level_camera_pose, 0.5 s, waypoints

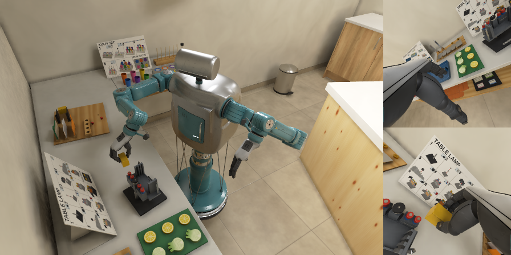R -303 891 796, 0 100 1, -86 0 -51, 25, tips 15 26 124, 24 66 126, 7 66 125. L 228 827 701, 0 100 0, 65 0 76, 96, tips 15 12 123, 21 -106 124, 4 -106 125. Base. Camera 1129, 2 66 75, 100 -3 0
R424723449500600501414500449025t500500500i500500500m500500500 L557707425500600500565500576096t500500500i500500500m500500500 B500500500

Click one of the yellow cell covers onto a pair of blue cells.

R445725424500600500422500437010t503525492i498486496m499488496
